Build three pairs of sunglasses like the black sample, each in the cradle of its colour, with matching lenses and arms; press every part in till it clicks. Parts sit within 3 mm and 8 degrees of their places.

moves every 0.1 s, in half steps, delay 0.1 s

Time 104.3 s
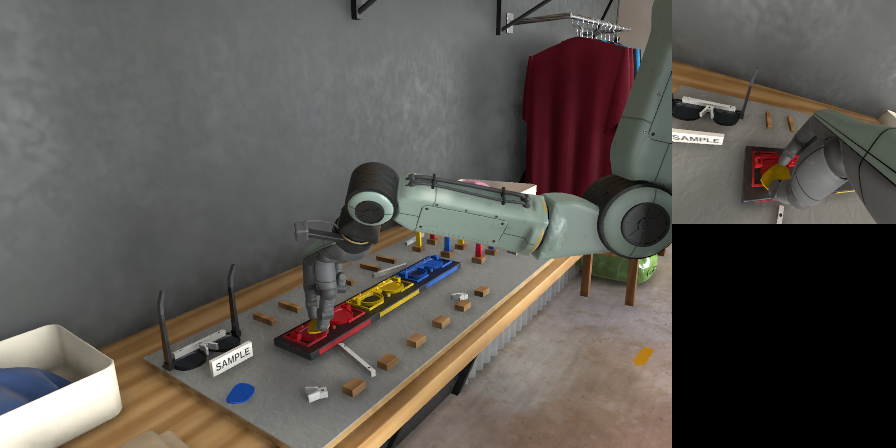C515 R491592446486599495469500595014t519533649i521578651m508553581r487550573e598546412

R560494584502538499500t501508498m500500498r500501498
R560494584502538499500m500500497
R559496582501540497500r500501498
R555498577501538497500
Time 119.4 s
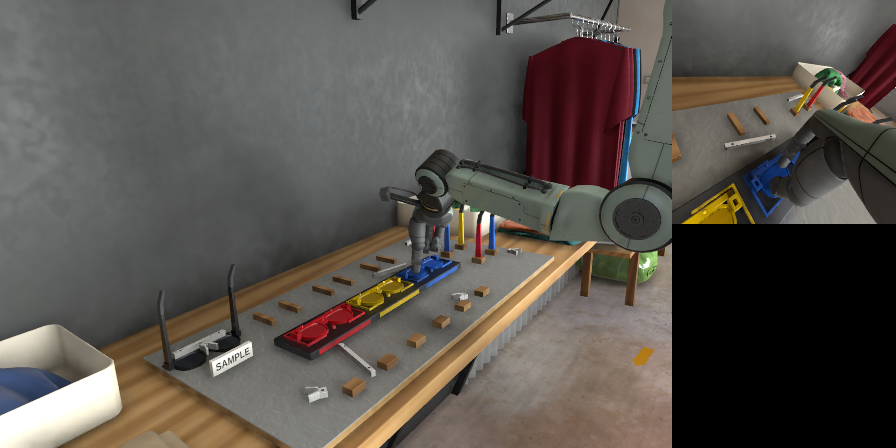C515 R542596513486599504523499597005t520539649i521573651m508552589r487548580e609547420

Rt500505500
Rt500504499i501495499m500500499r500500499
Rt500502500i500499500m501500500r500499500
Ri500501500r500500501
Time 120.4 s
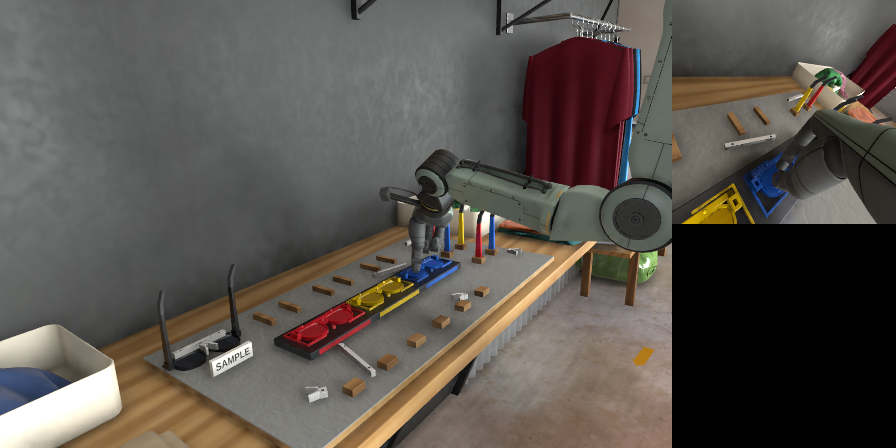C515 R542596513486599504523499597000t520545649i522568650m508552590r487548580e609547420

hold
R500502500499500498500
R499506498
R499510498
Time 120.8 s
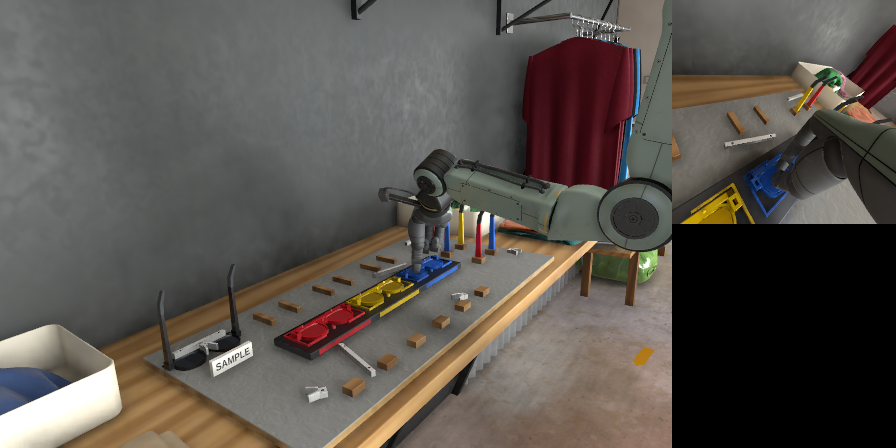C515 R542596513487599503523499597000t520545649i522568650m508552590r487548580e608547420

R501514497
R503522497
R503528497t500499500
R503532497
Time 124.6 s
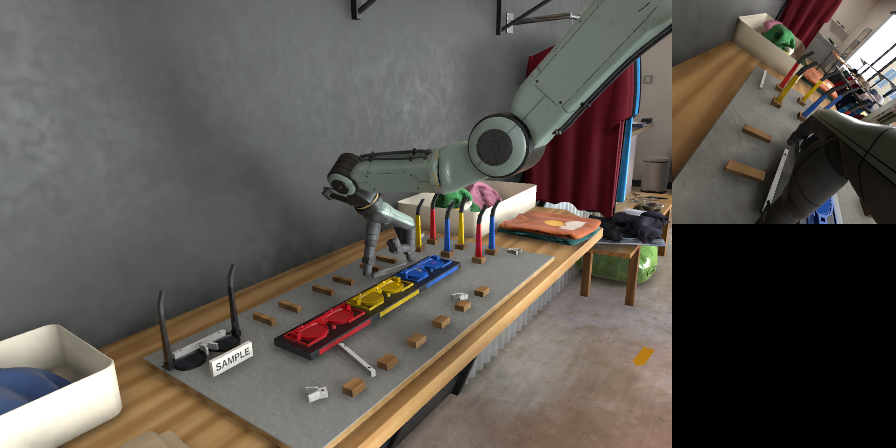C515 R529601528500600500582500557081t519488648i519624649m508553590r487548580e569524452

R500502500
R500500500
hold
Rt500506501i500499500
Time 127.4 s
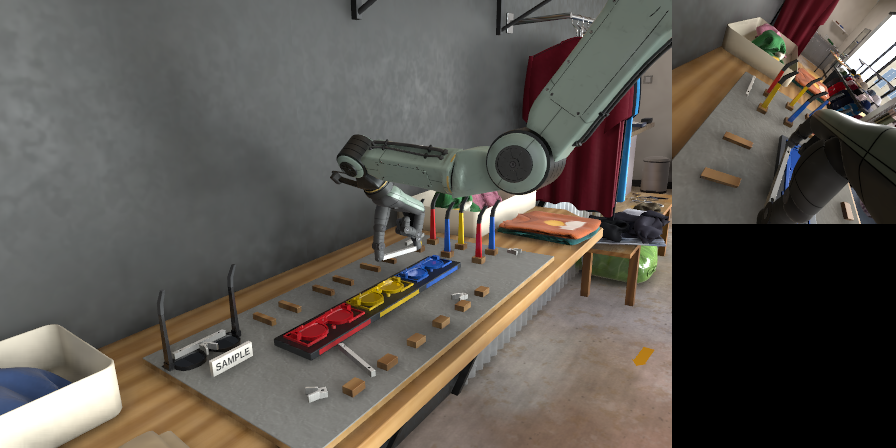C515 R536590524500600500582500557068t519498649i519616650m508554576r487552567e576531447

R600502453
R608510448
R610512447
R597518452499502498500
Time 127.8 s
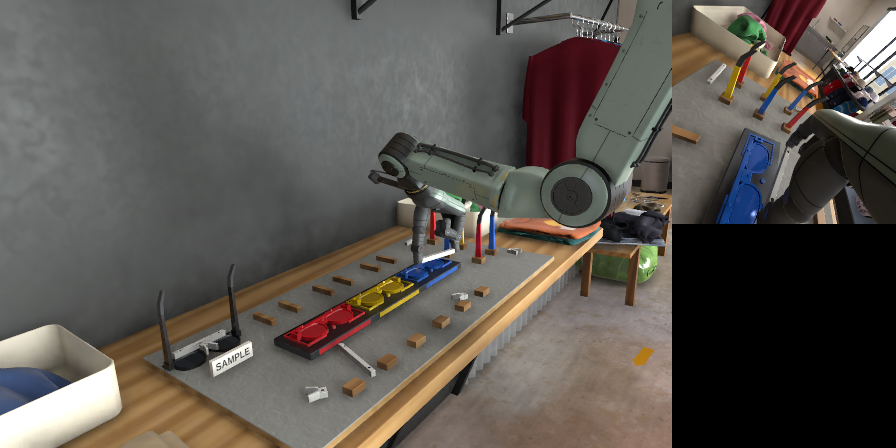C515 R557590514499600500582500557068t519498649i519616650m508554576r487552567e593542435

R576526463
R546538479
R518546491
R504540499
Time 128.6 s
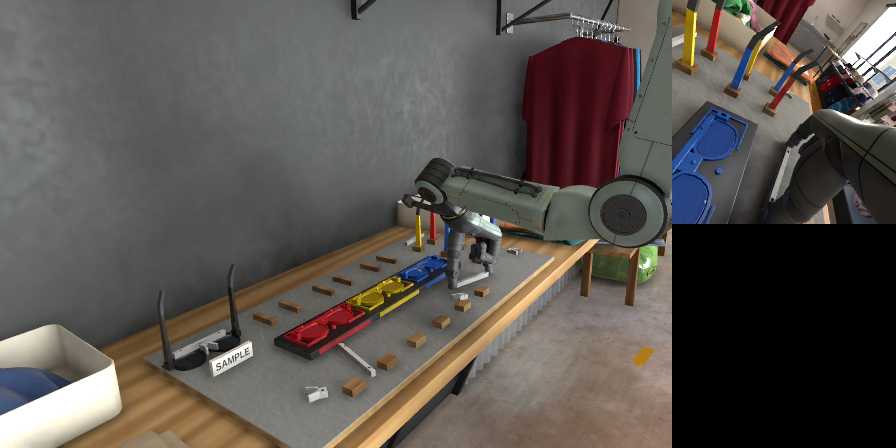C515 R571602507500600500583500556068t519498649i519616650m508554576r487552567e607547423

hold
Rt500510501i500490501
Rt500503501i500497501
Rt500499500i500501500
hold
Rt500499500
Ri500501500
Rt500497500i500503500
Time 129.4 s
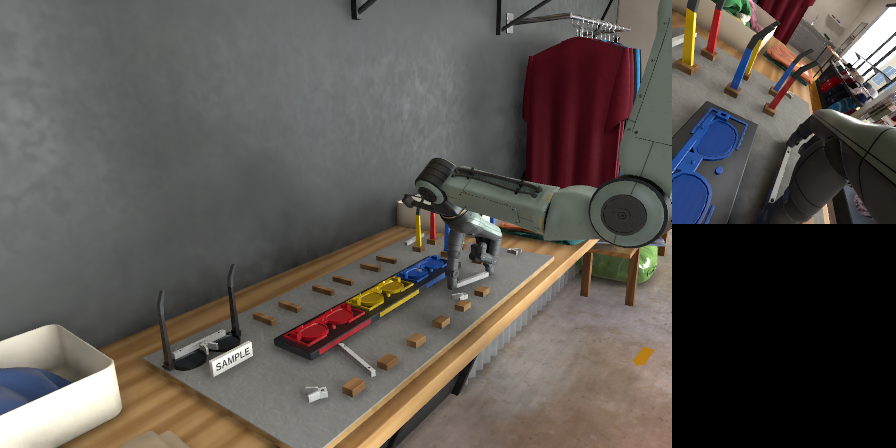C515 R571602507500600500583500556071t519496649i519618650m508554576r487552567e607547423

Rt500493499i500506499m500499504r500499503
Rt500492499i500505499m500500507r500499506
Ri501503499m500500507r500499506
Rm500500507r500499507
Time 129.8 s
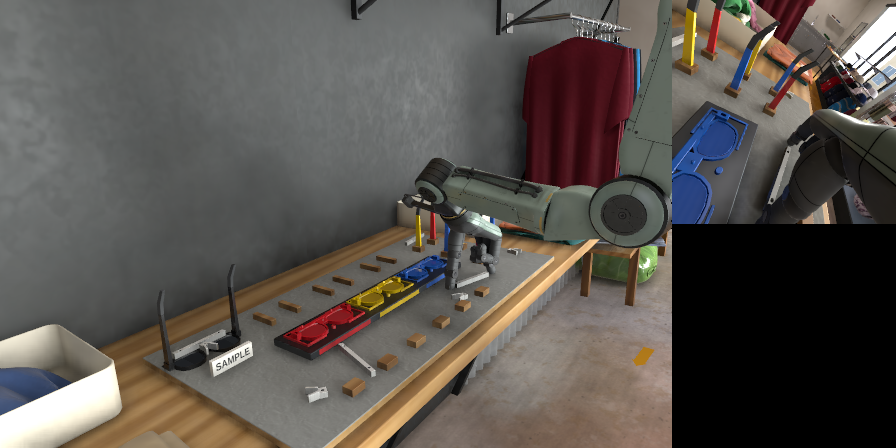C515 R571602507500600500583500556082t519488648i519623649m508554581r487550572e607547423

Rm500499506r500499506
Rm500499505r500498505
hold
hold
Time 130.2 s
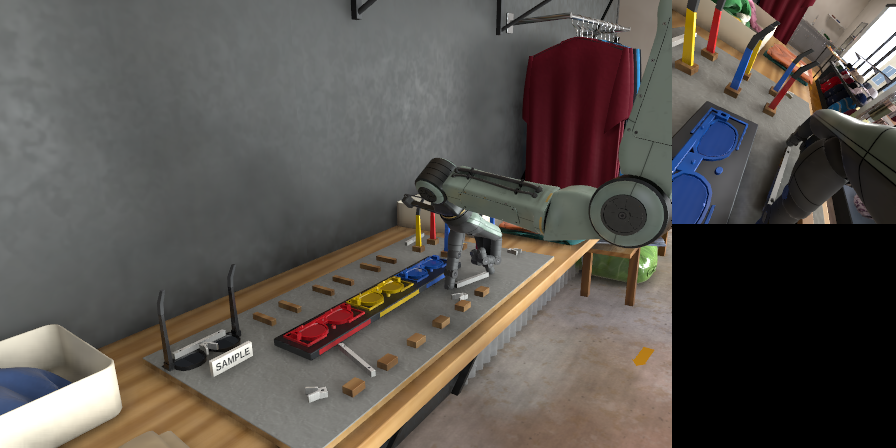C515 R571602507500600500583500556081t519487647i520621650m508552589r487548579e607547423

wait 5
R500498500
R500488500
R500476500
R500472500
R500476500
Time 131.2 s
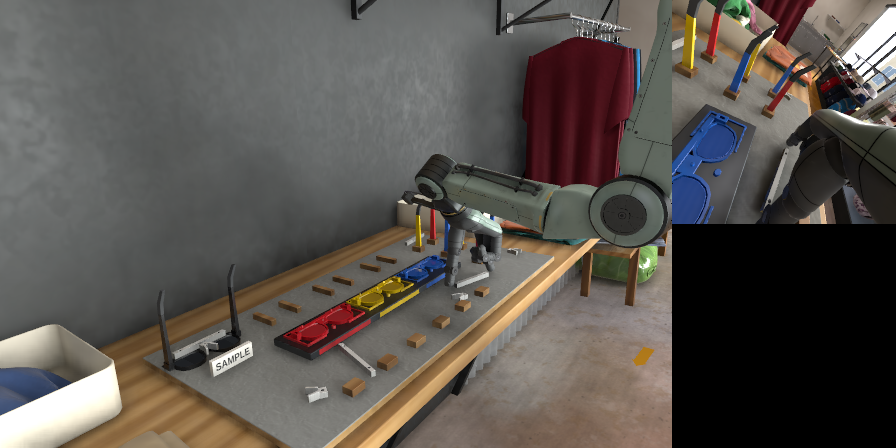C515 R571599507500600500583500556081t519487647i520621650m508552589r487548579e607547423

R500486500
hold
hold
hold
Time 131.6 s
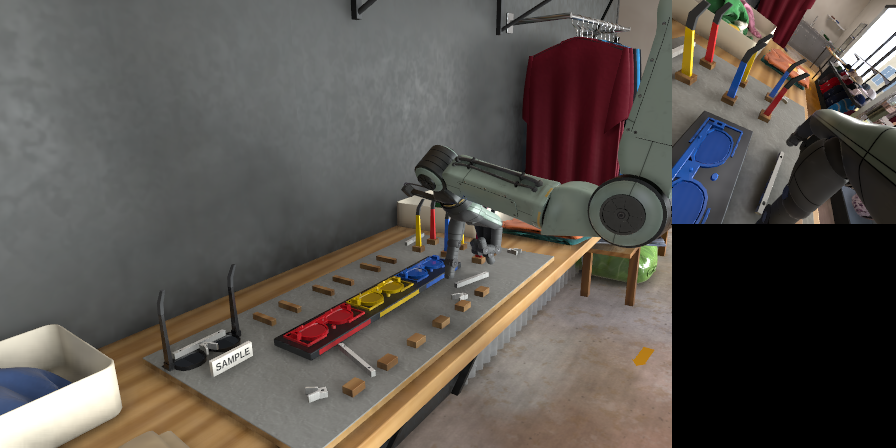C515 R571596507500600500583500556081t519487647i520621650m508552589r487548579e607546423

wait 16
R501500502500490500500t500505501i499499500
R503500501500478500500t500509501i499496500
R505500502500462500500t500511501i499493500
R506498504500446500500t500511500i500493499
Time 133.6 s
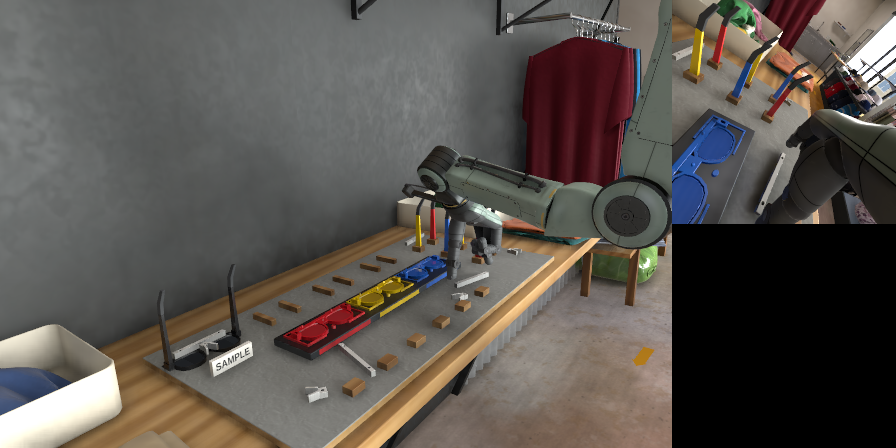C515 R572596507500600500578500563073t519492648i519617651m508552589r487548579e608547422

R506498504501434502500t500510500
R506500504503430501500t500510500i500494499
R506500504503432501500t500509498i500493500
R506500504500436500500t500510492i500490496
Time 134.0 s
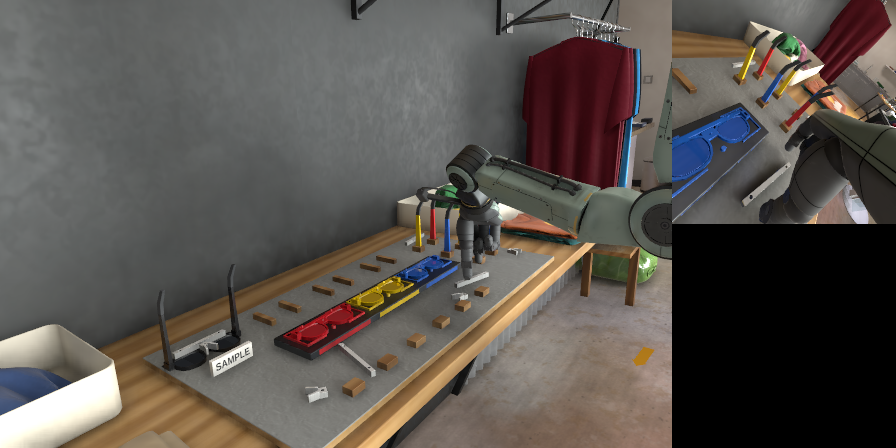C515 R573596508500600499541500591056t519506649i519609650m508552589r487548579e617548412

R506500504500440500500t502511485i501490490
R506500504503444501500t503510483i502490485
R506498504503448501500t502506488i502491485
R506500504501450502500t501506494i502491491
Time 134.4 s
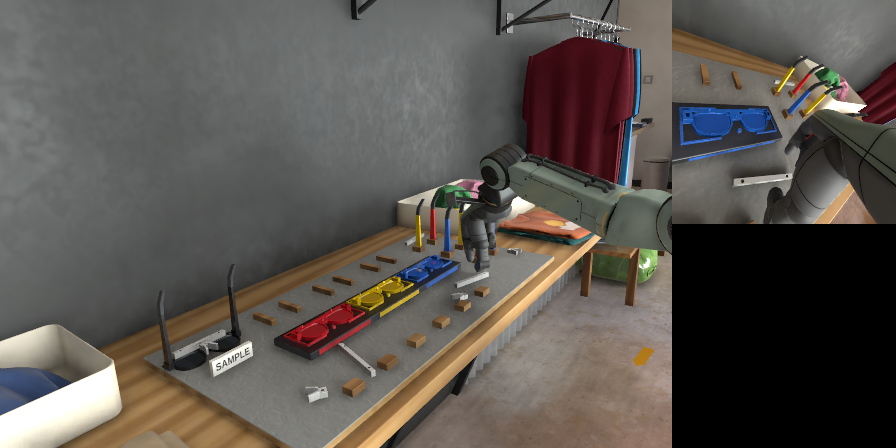C515 R574596509501600500496500600034t521521634i521594640m508552589r487548579e622548405

R506506504501450502500t500508498i501491496
R504510505500452500500t500510499i501490499
R503514503500464500500t500507500i501495500
R503518501500478500500t500505500i501495500
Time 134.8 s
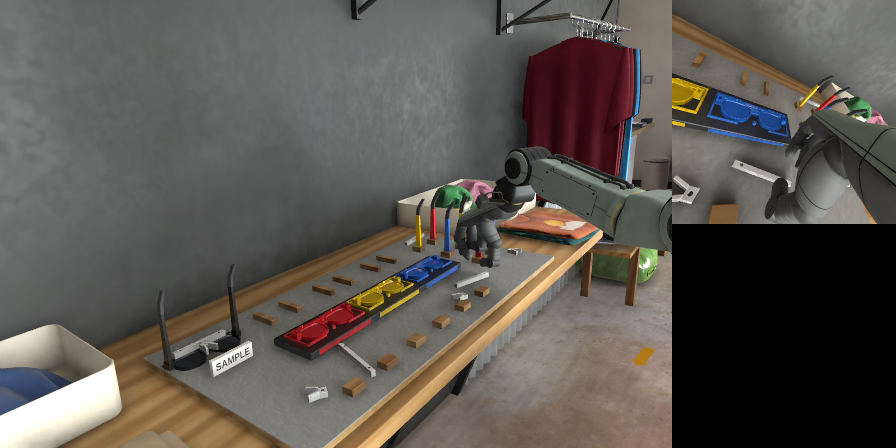C515 R575597510500600500459500591019t522530628i523582630m508552589r487548579e621548404

Rt500503500i500499500
R500504500t500497499i500497499m500500499
Rt500497500i500499500m500500501
R500500500500500500500t500501500i500498500m500500501
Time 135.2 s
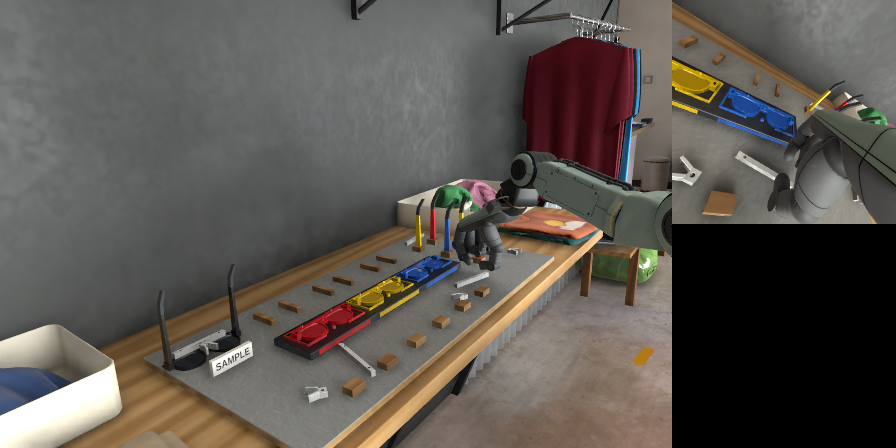C515 R575600510500600500450500587012t522534628i523578630m508552589r487548579e621548405

hold
Rt500504500
R500502500t500501499i500497499m500500499
R502516499t500500501i500499500m500500499
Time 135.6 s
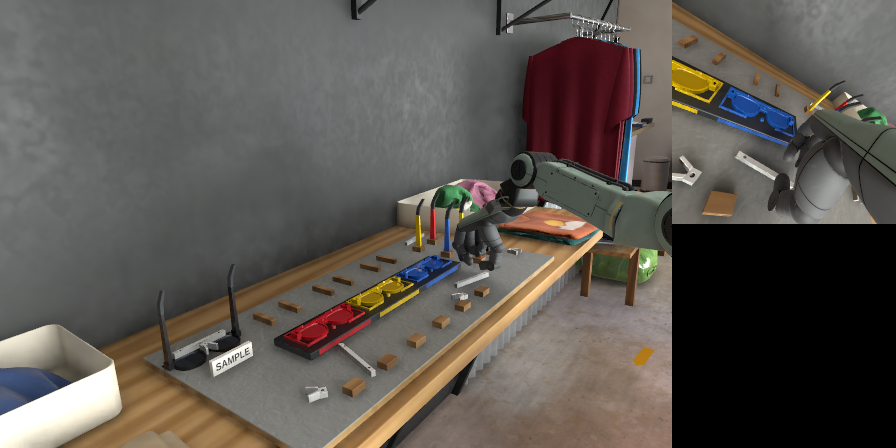C515 R575600510500600500450500587010t522535628i523576630m508552590r487548579e621548405

R502530499t500499500
R500532500t500503499i500497499m500500499r500501499
R500526500t500501500i500500501m500500501r500501500
R500514500t500502499i500498499m500501500
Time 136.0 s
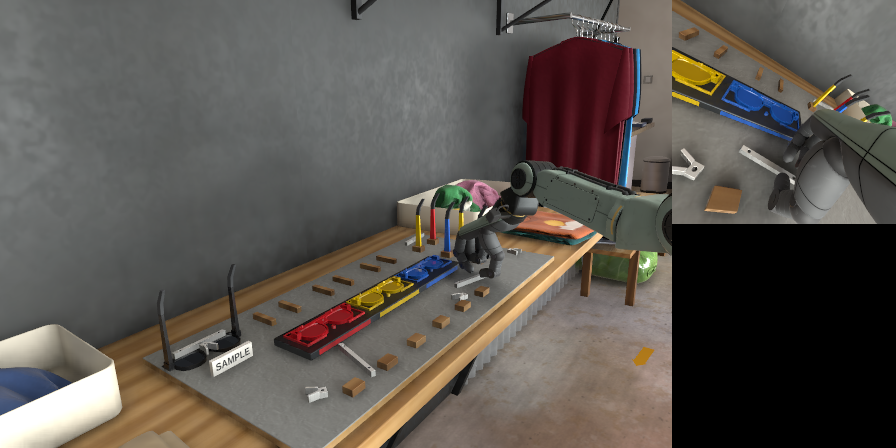C515 R575605510500600500450500587009t522536628i524575630m508552589r487548579e621548405

Rt500500501i500502501m500500501r500500501
hold
Rt500500501i500499501
Rt500504500i500495500
Rt500505500
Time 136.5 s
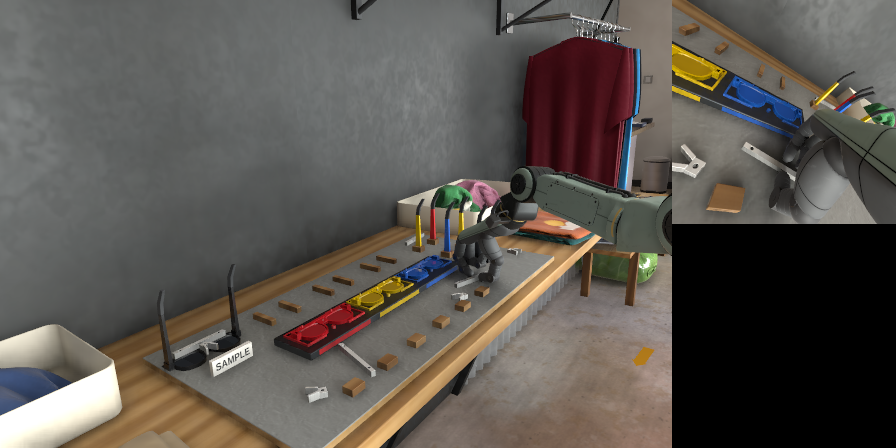C515 R575607510500600500450500587008t522537629i524575631m508552589r487549580e621548405

Ri501495500
Rt500503500i501495500
Rt500502500i501495500
Rt500503500i500495500
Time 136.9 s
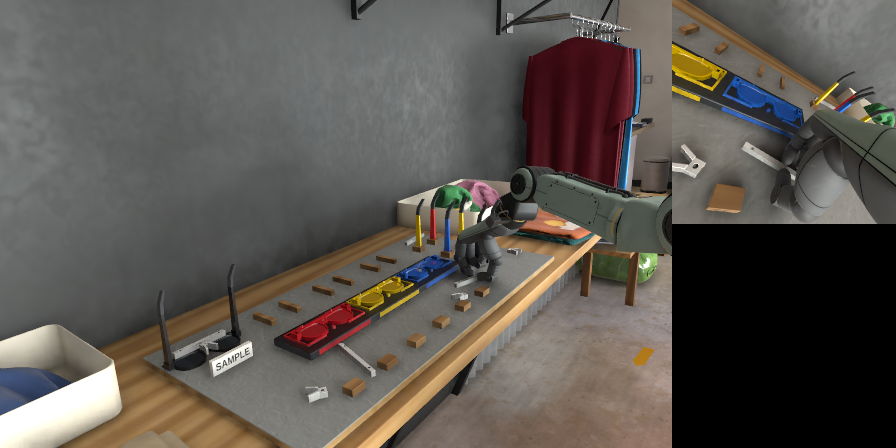C515 R575607510500600500450500587000t522542629i525569631m508552589r487549580e621548404

Rt500500499i500499499
Rt500503498i500497498m500500498r500500498
Rt501506497i501494496m500500496r500500496
R500498500t501507497
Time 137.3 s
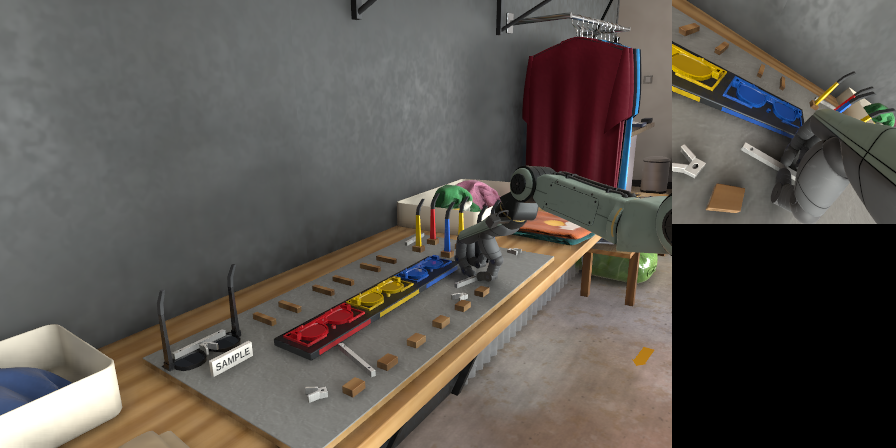C515 R575607510500600500450500587000t522543628i525566631m508552589r487549579e621548405

R500490500t501507497i501493496m500500496r500500496
R500482500m500500496r500500497
R500472500m500500496r500500497
R499468498m500500496r500501497
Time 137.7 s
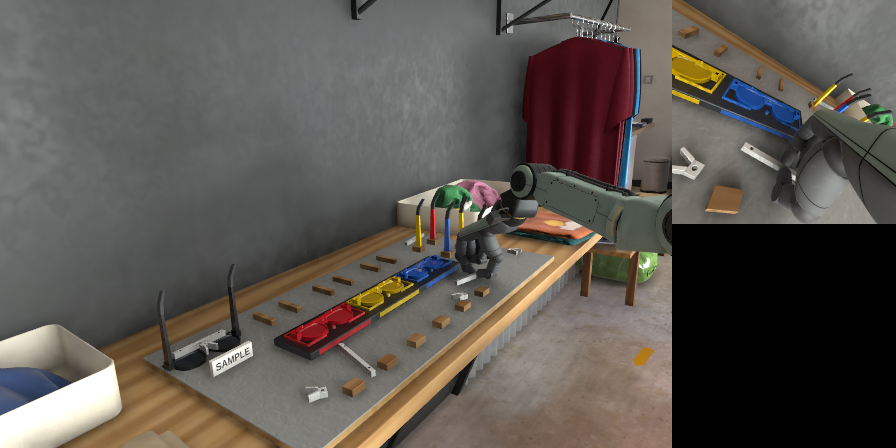C515 R575604510500600500450500587000t522544628i525566631m508552584r487549574e621548404

R500478500
Rm500500496r500501497
hold
R500500500m500501497r500501497
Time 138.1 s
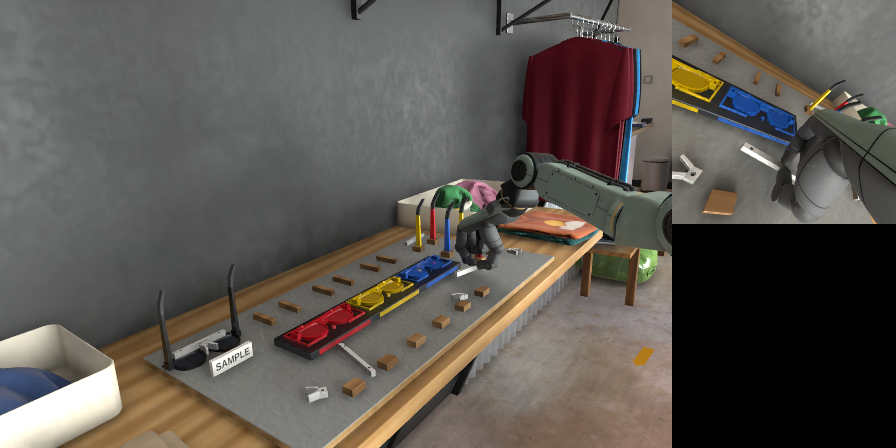C515 R575600510500600500450500587000t522544628i525566631m508552579r487550571e621548405

R497500499
R485498495500498500500
R466498490501494502500
R435496483503492503500
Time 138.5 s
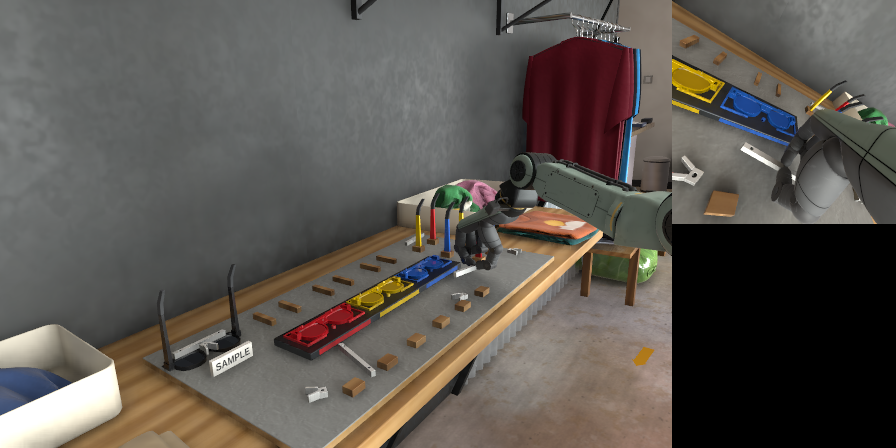C515 R574600510500600500449500586000t522544628i525566631m508553576r487551568e621548405

R410494476503490503500
R393492470503488503500
R383492467504486505500
R381492466504486505500
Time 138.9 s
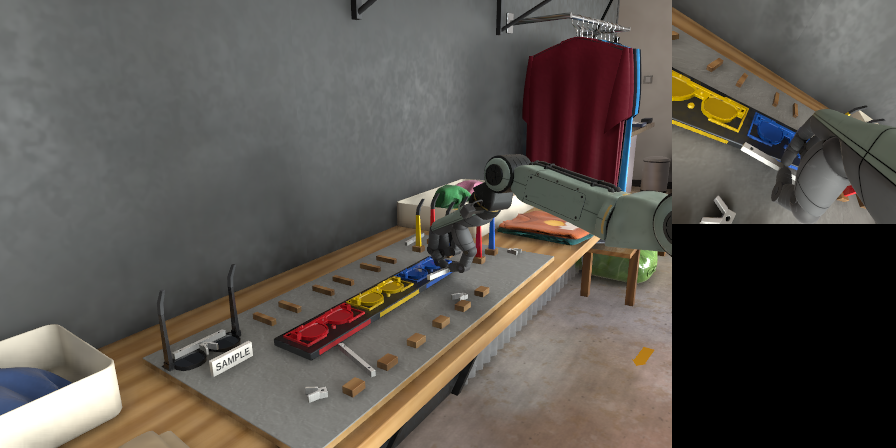C515 R556599505499600503443497582000t522544628i525566631m508553576r487551568e621548407

R381492466504486505500
R388492468502486506500
R400494471502488506500
R427496480501490504500
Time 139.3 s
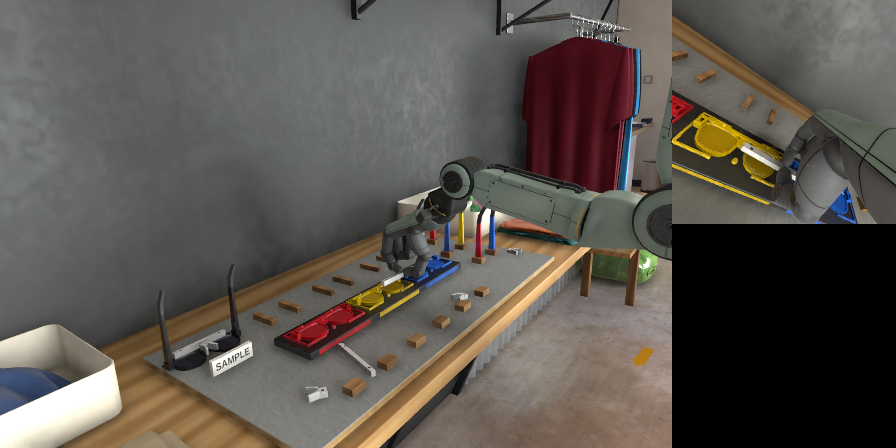C515 R530597498496600505435493576000t522544628i525566631m508553576r487551568e616548413

R456496488501494504500
R479496496
R495500498
hold
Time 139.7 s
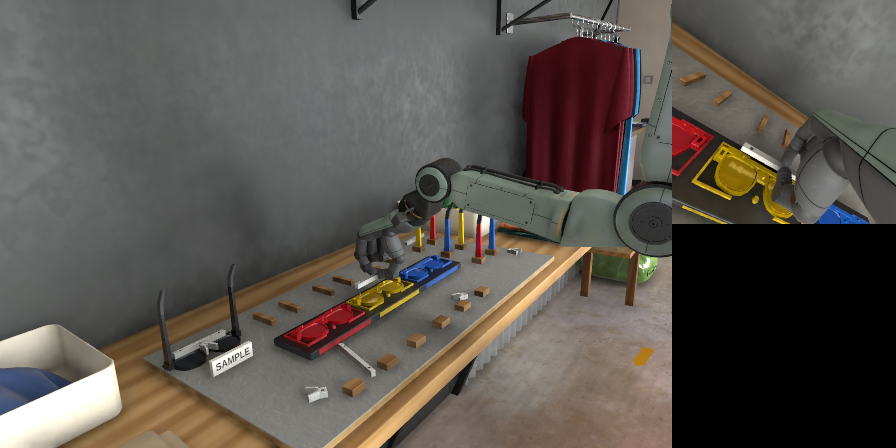C515 R519596495494600507432491573000t522544628i525566631m508553576r487551568e611548416

hold
R502512499501500502500
R502524499501500504500
R502520499501500504500
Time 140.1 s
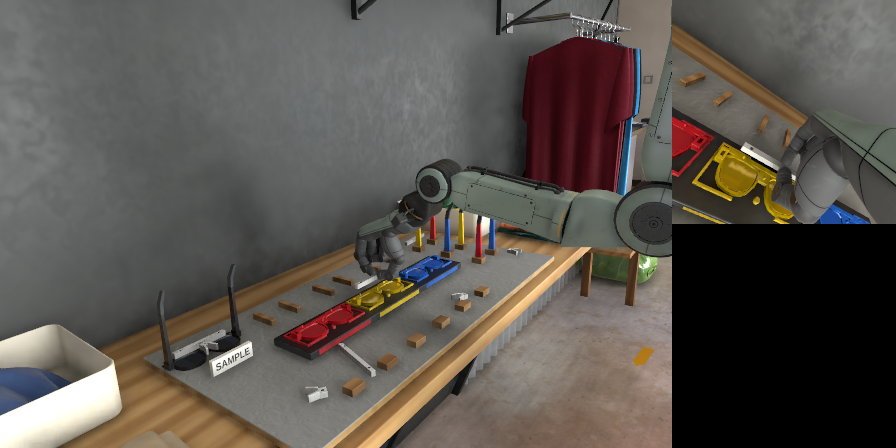C515 R519597494493600507432490573000t522544628i525566631m508553576r487551568e612548416

R500510500
R500506500
R500506500
hold
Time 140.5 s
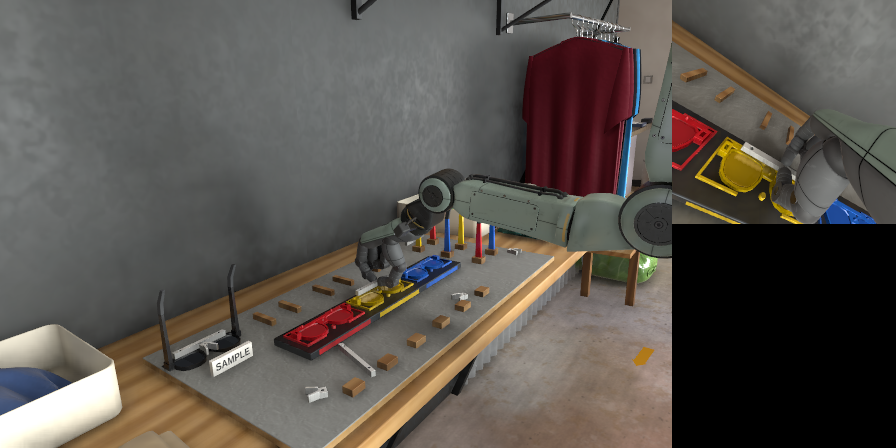C515 R519600494491599507432489573000t522544628i525566630m508553576r487551568e613548415

hold
hold
hold
R500504500t501508497i502491495r500501500
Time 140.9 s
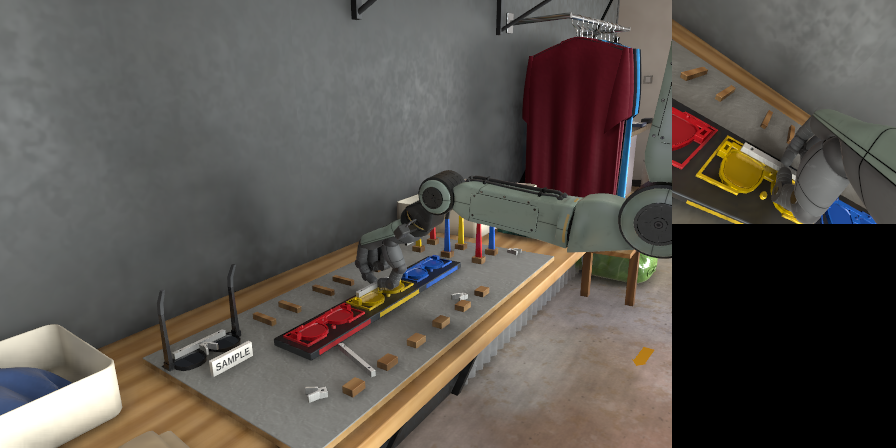C515 R519601494491599507432489573000t522544628i525566631m508553576r487551568e613548415

R500510500t502512495i503488493
R502514499i503487493m500501500
R502518499
hold
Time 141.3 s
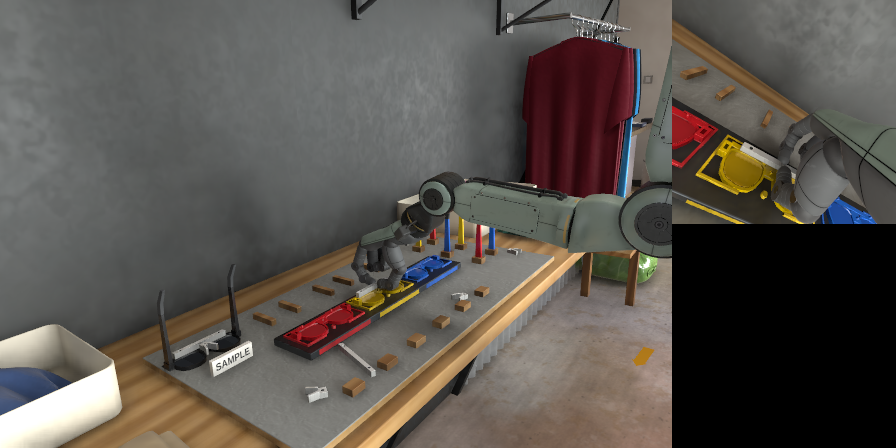C515 R519602495491599508432488573000t524544628i532565631m508554576r487552568e613548415

hold
hold
R500510496
R499504496t500510496i493490494
R499504496t500503499i495496498
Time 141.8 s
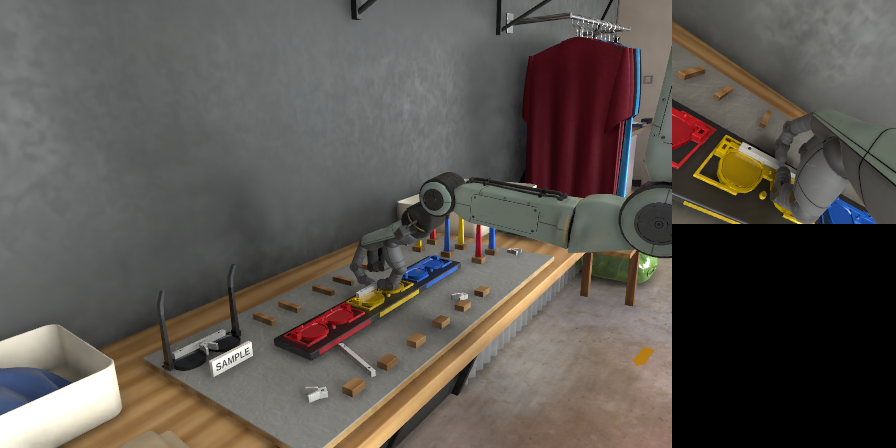C515 R519602495491599507433488573000t524543628i534565631m508554576r487552568e613548415

Rt501499500i502500500
Ri506501500
Rt501498500
Ri502501500
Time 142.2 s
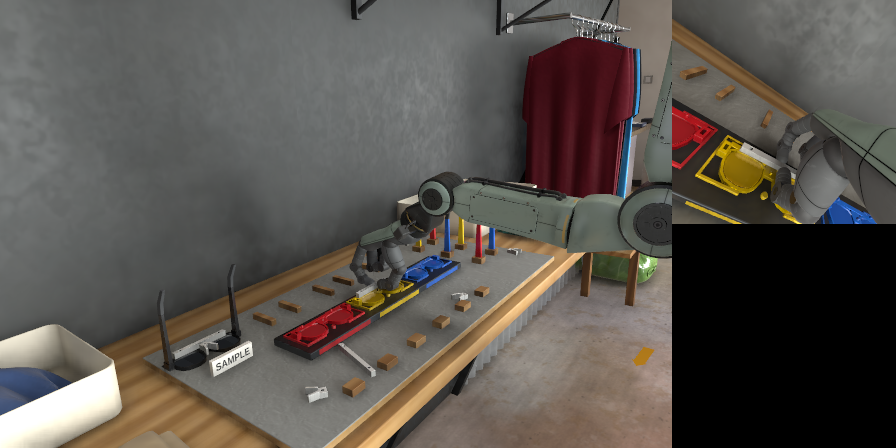C515 R519602495491599507432489573000t523543628i533566631m508554576r487552568e613548415

R499502498t500495501i499505500m500499504r500499503
Rt499490503i493511500m500499507r500499506
Rt499489503i491509500m500500507r500499506
Rt499491502m500500507r500499506
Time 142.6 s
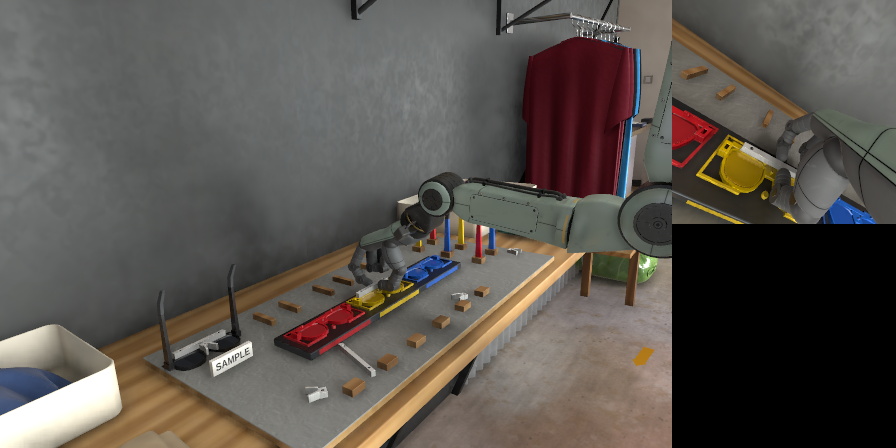C515 R519602494491599507432489573002t523541627i534569631m508554579r487551570e613548415

R502502499t499493501i497500499m500499506r500498505
R501490497i498499499m500499505r500498505
R499478492502496499500t499496501i498499500
R493476473500484500500t500502500
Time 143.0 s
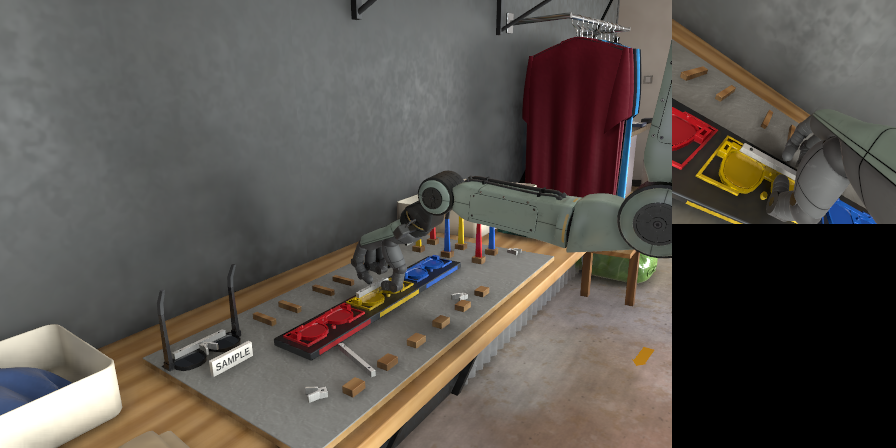C515 R519601494492599507432489573014t522531629i525576630m508552588r487549578e613548415

R486484450499470498500t500505499i499500500
R480492428499456496500t500506499
R476496413496448495500t500504500
R473500405496444495500
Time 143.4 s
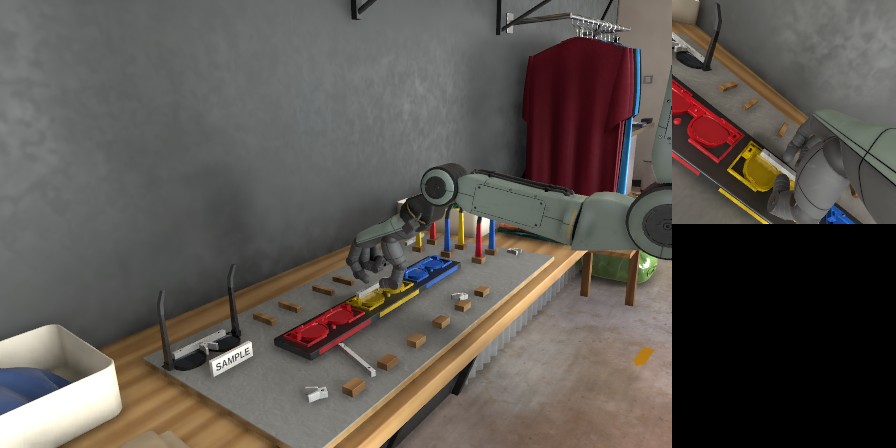C515 R516597486492599506421490560011t522534628i524576631m508552589r487548580e615548414

R473500405497444497500
R473500405496444495500
R472500404498442494500
R472498404499442496500
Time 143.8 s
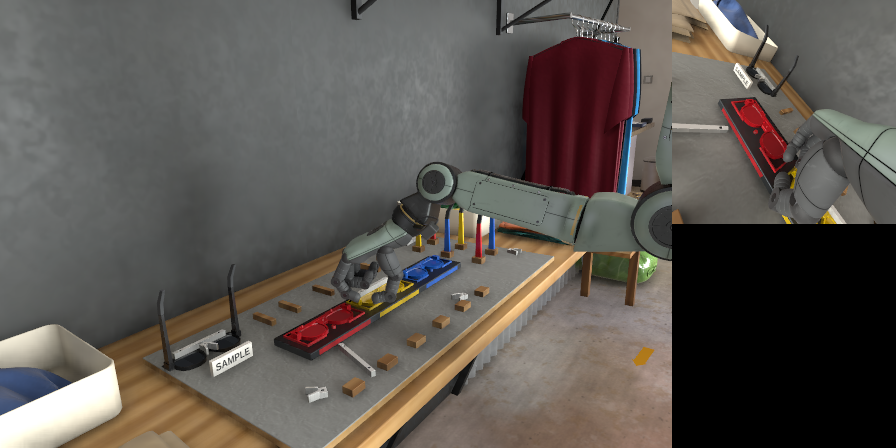C515 R510597463495600501402495518009t522537629i524576631m508552589r487548580e614548413

R474500403499444496500
R474502409498446494500
R476506419498452494500
R482512440499466496500
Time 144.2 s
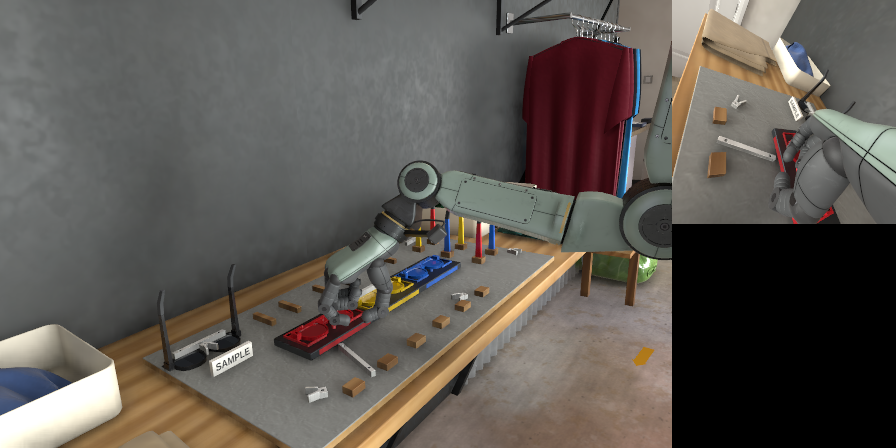C515 R505597442498600500403499476008t522537629i524576631m508552589r487548580e610548415

R489516463499480498500
R496510484498490501500
hold
R501500502
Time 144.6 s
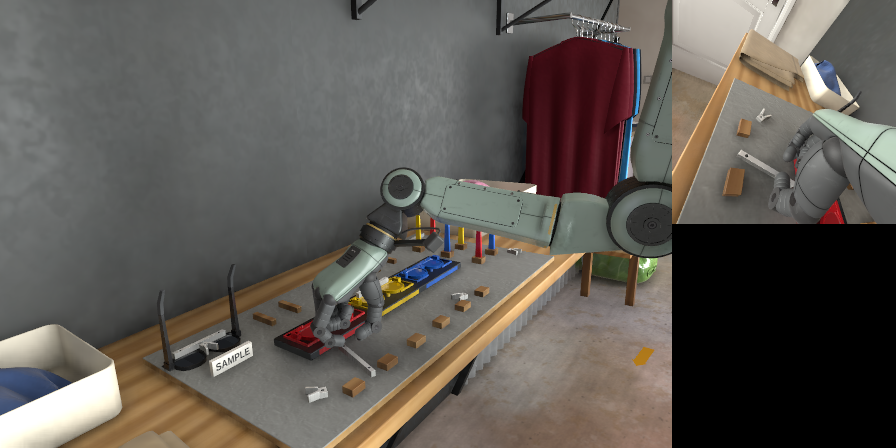C515 R502600433500600500409500458008t522537629i524576631m508552589r487548580e606547415

hold
R500504500
R498516501
R498528501
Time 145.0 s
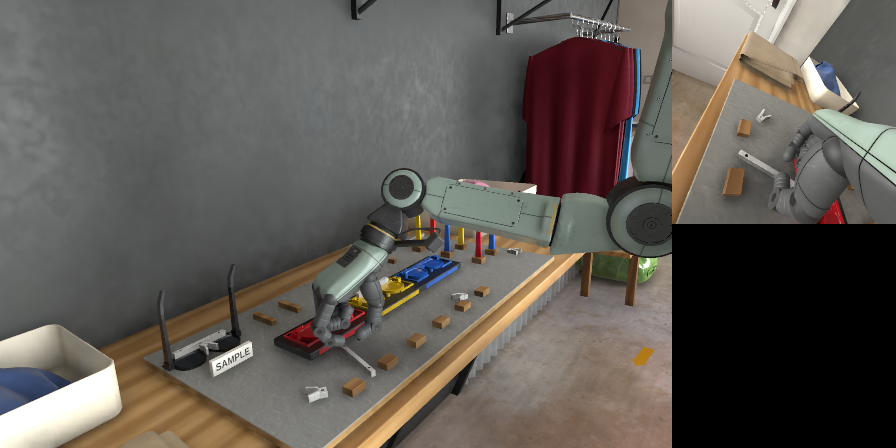C515 R502600433500600500409500458008t522537629i524576631m508552589r487548580e606547416

R498530501
R500524500
R500514500
hold
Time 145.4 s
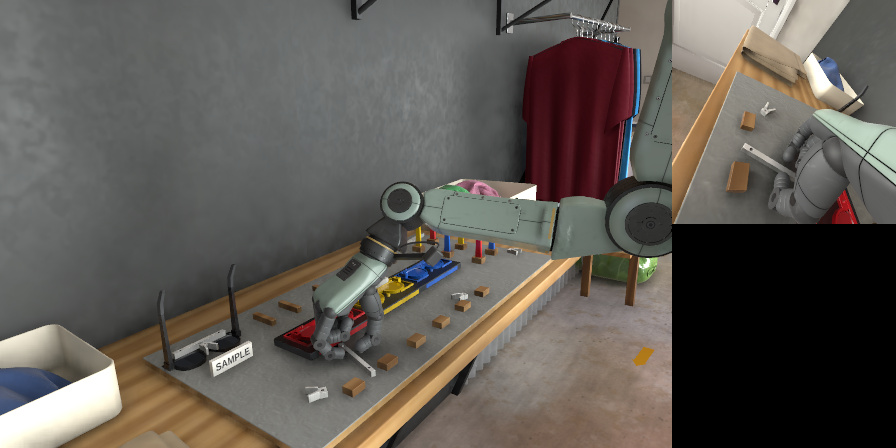C515 R502606433500600500409500459008t522537629i524576631m508552589r487548580e606547416

hold
Ri500498500
Rt500503500i500495500
Rt500503500i501495500
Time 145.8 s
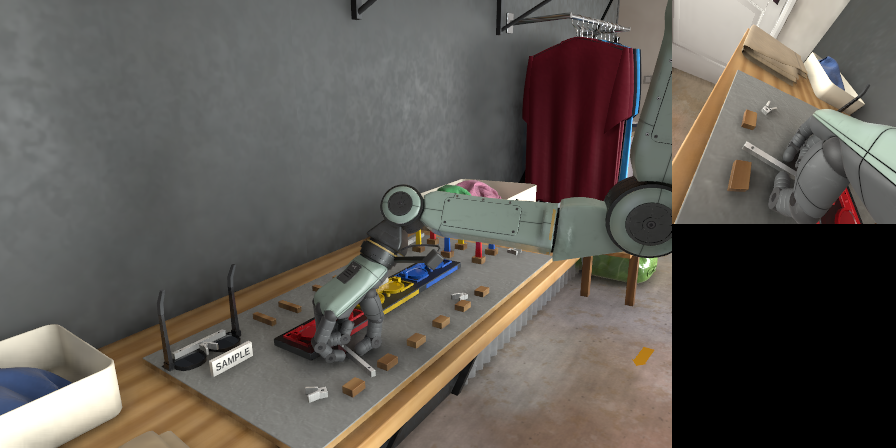C515 R502607433500600500409500459008t522537629i524575631m508552589r487548580e606547416

Rt500503500i501495500
Rt500502500i501495500
Rt500503500i500495500
Rt500504500i500495500
